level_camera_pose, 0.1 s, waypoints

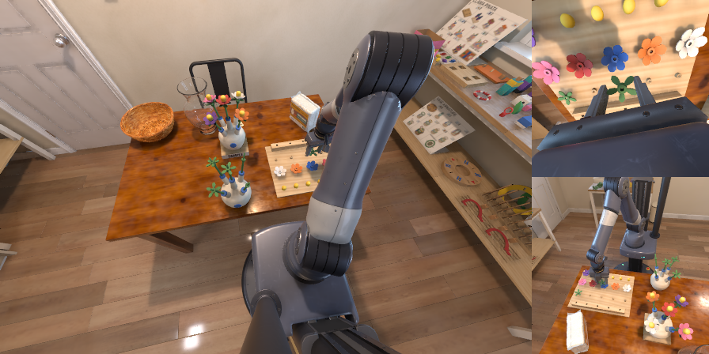R 216 637 505, -4 100 6, -95 -2 -30, 47. Base. Head -8 60. Camera 745, 0 86 50, 100 0 0
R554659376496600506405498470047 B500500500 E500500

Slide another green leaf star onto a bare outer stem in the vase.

R538648361492599509406495466037 E496499
